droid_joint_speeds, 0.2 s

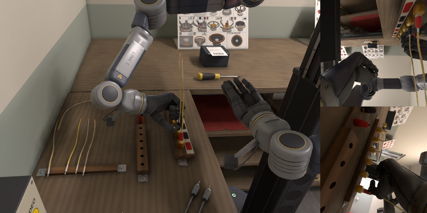R joints -5 76 -121 47 -35 110 -31, 307 12 60, -73 47 -50, -54 -84 0, 7, tips 17 31 107, 18 62 108, 6 43 74, -10 40 66, -21 39 60. L joints -41 -50 30 125 114 -75 116, 204 34 196, 34 -82 46, 48 57 66, 0, tips 15 -41 123, 22 -51 126, 4 -50 125, -12 -51 122, -27 -53 109. Torso joints 630. Base. Camera 466 542 493, -14 -82 -56, -99 15 3

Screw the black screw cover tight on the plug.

[0.00, 0.00, 0.00, 0.00, 0.00, 0.00, 0.00, 1.00, 0.000, 0.025, 0.004, 0.003, -0.027, -0.001, 0.000, 0.000, 0.000, 0.000, 0.000, 0.000, 0.000, 0.000, 0.000, 0.00, 0.00, 0.00, 0.00, 0.00, 0.00, 0.00, 1.00, 0.000, 0.000, 0.000, 0.000, 0.000, 0.000, 0.000, 0.000, 0.000, 0.000, 0.000, 0.000, 0.000, 0.000, 0.000, 0.000, 0.000, 0.000, 0.00]
